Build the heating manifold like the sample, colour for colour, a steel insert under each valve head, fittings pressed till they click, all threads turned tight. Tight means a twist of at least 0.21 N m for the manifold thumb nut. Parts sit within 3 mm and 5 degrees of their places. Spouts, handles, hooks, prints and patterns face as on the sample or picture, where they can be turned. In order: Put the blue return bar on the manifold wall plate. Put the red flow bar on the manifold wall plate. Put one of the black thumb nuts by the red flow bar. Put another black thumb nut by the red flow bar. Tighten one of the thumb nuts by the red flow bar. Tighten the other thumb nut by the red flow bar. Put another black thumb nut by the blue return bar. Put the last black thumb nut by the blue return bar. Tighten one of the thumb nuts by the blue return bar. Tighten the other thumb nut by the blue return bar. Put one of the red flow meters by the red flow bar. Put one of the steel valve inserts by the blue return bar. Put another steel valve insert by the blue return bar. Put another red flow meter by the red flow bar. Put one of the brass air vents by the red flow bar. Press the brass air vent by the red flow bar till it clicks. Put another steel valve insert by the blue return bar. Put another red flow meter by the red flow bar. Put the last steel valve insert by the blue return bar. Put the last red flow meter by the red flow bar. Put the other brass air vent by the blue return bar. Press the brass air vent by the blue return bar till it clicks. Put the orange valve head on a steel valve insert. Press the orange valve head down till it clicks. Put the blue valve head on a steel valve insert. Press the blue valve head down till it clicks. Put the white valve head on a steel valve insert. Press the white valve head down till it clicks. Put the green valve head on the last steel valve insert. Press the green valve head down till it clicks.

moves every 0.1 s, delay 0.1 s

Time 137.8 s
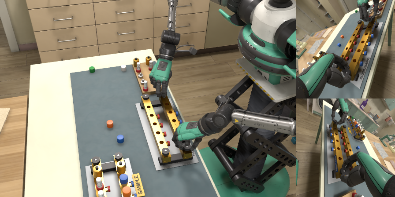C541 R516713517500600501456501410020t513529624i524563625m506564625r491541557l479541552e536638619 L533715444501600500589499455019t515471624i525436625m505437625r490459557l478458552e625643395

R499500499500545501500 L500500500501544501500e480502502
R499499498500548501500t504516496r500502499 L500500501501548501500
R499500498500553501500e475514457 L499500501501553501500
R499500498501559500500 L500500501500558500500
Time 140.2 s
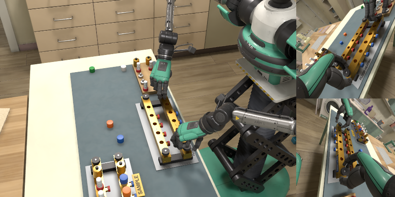C541 R516713517500600500483500401036t515521624i524572625m506572625r490540566l478540558e533628615 L533715444501600500598499482035t515478625i524428625m506428625r490459565l479460559e625645395

R500500500500466499500e496528498 L499499501500466500500
R499499501499460499500l500499501e494535493 L500499501500459500500
R500500501499454499500 L500500500500454500500
R500500500499447499500 L500501500500448499500
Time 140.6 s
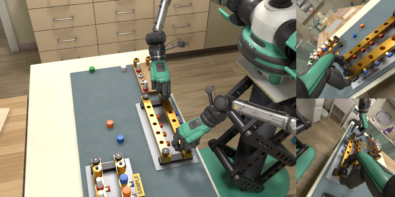C541 R515713517500600501524501403036t515521624i524572625m506572625r490540566l479539559e532637614 L533715445500600501597500524035t515478625i524428625m506428625r490460566l478460559e620647396

R499499499499441500500t500501500m500499500 L499501500499442499500t500498500i500502500m500502500
R499499498499437499500t500505500i500497500m500496500 L499500500499438499500t500494500i500505500m500505500
R499500499500437499500e480504446 L500500500500438499500m500505500e449520527
R500500499501455500500m500496500 L501499501500456498500t500495500i500505500m500505500
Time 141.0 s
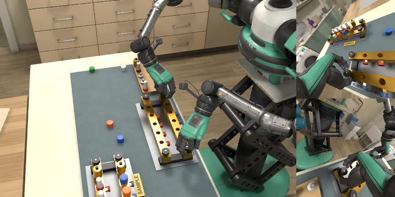C541 R515713517501600499591499458031t515524624i524570625m506569625r490540566l479539559e523644594 L532715444499600501543500590029t515475625i524431625m506431625r490460566l478460559e598657405

R499499500501479501500t500504500i500497500m500496500 L501499501499479498500t500495500i500505500m500505500
Rm500496500 Lt500499500i500505500m500505500
Rt500503500i500497500m500496500 Li500505500m500500499
Rt500504500i500497500m500501500 Lt500496499i500501500m500503499
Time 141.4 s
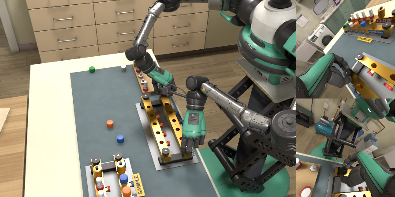C541 R515713517500600500599500486024t515528624i524568625m506565625r490540566l479539559e521643589 L532714444500600500516500599022t515473625i524436626m507435626r490460566l478460559e593658407

Rt500499500 Lt500490498i499504499m500505498r500500499l501500499
R500500500500502500500t501503499i499500500m500497499 L500500500500502500500t501486497i499505498m499508498r500500497l501500497
R500500501500520500500t501508498i499497499m500493498r500500498l500501498 L500500500500520500500i499506498e513489489
R500501501500544501500t501506499i500498500m500495499r500500497l501500497 L500500500500543501500r500500497
